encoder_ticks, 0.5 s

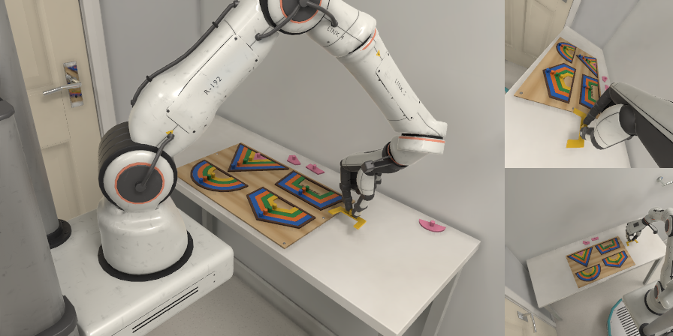R joints 27 37 99 -117 -69 72, 580 -120 67, 0 0 -100, 33 94 0, 0, tips 21 52 177, 23 80 178, 9 62 93, -14 58 82, -31 58 74. Torso joints 551. Base. Camera -235 -553 690, 62 60 -51, 71 -70 3
2356,2470,3179,719,1268,2870,0,21,52,177,23,80,178,9,62,93,-14,58,82,-31,58,74,551,0,0,2048

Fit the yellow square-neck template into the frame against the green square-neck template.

2337,2378,3296,782,1441,2939,0,22,63,174,25,70,175,9,64,89,-15,61,80,-30,59,72,551,0,0,2048
